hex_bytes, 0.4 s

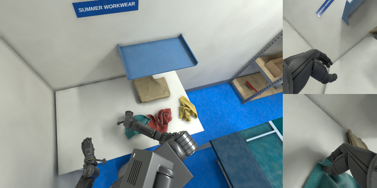R -50 1200 406, 0 100 0, -5 0 100, 4, tips 12 23 105, 19 39 105, 4 41 105, -11 38 103, -24 75 92. L -273 1013 166, -20 83 53, 29 56 -77, 27, tips 12 -19 104, 17 -59 105, 3 -59 106, -10 -60 102, -23 -61 92. Base. Camera 1214, 5 88 47, 100 -6 0

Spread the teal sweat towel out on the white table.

80E80670B7A98017A2FFF8008008008008008008008008008008008008008008008097BA83C7D587D839AA5800800800800800800800800800800800800800800800800800800
